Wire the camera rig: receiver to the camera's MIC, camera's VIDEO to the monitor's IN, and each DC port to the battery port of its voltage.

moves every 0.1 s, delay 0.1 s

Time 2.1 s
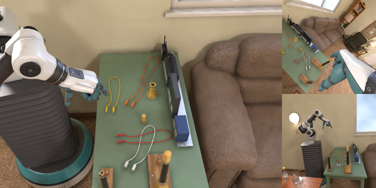C549 R462649377501600501595499531072t515488623i515605624m506543574r490540567l479539560e376647374

R501480502e499477500
R501481502e500480500
R501482502e501482499
R501486502500500501500e505491496
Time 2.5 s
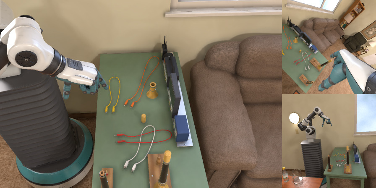C549 R463640377501600500595499531072t515488623i515605624m506543574r490540567l479539560e375638374

Re507500495
hold
hold
hold
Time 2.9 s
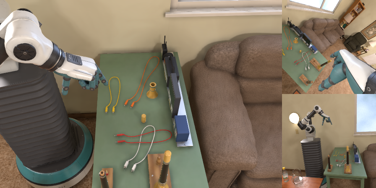C549 R463639377500600501595500531072t515488623i515605624m506543574r490540567l479539560e376638372

hold
hold
B500498501
B501489504
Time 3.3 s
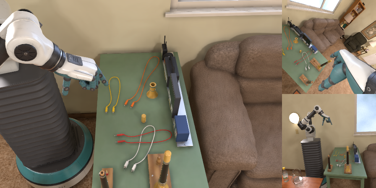C549 R463639377500600500595500531072t515488623i515605624m506543574r490540567l479539560e376638372

B502478508
B503471511
B503469512
B503473510
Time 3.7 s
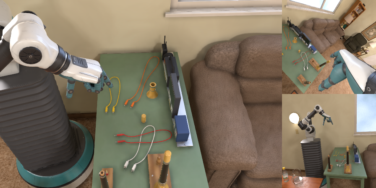C549 R471640369500600501594500533072t515488623i515605624m506543574r490540567l479539560e385638363

B502483506
hold
hold
hold
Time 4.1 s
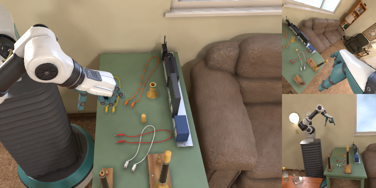C549 R474639367500600501594500535072t515488623i515605624m506543574r490540567l479539560e387637360

hold
hold
hold
hold
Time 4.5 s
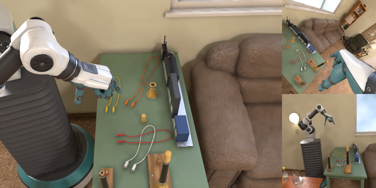C549 R473639368500600501594500534072t515488623i515605624m506543574r490540567l479539560e387638360

hold
hold
hold
hold
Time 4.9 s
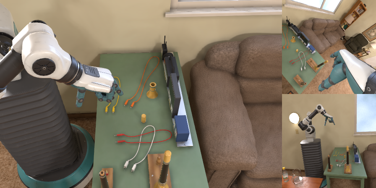C549 R474639368500600501594500534072t515488623i515605624m506543574r490540567l479539560e387637360

R503510507500496502500t500510501i500490501
R507523514499492505500t500512501i500489501
R511538520499487508500t500513501i500487500
R514547521500485509500t500510497i499487490
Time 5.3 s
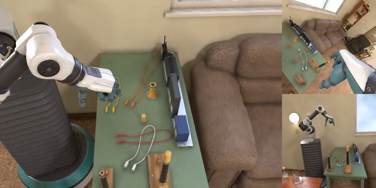C549 R475645371496600500591504541056t515498624i516595625m506543574r490540567l479539560e392642359

R514553523500483509500t500511490i500486484
R513555523500482509500t501513483i501489484
R511554523501482508500i502490492
R508553523502482507500t501511491i502490497
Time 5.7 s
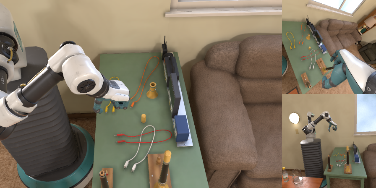C549 R480667379483599498577515562032t516514612i516578609m506543574r490540567l479539560e403656360

R507554524503482506500t500510497i501488500
R506554524503482505500t501510499i500495500
R507553525504482505500t501509499i500495500
R506553525504482504500t500503500i500499499
